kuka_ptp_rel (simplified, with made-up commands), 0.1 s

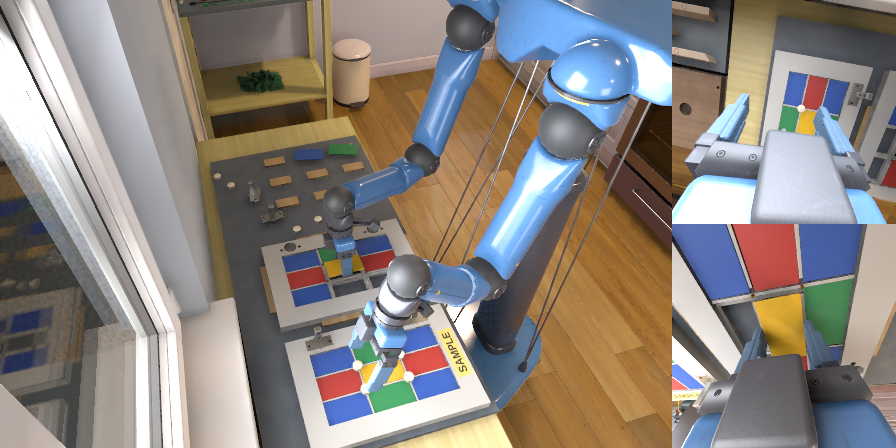R joints -28 14 92 4 -106 28, 460 -1 56, -4 5 -100, 1 -100 -5, 54. L joints 22 18 118 1 -113 -22, 527 397 238, 37 14 -92, 3 -99 -14, 94. Torso joints 730. Base. Camera 701 870 1152, -17 -67 -72, -96 26 -1

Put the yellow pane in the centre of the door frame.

R: PTP_REL {A1 0.15, A2 -0.05, A3 -0.76, A4 0.01, A5 0.81, A6 -0.20}
R: GRIP(44.5)
L: PTP_REL {A1 -0.07, A2 0.00, A3 0.04, A4 -0.05, A5 -0.03, A6 0.03}
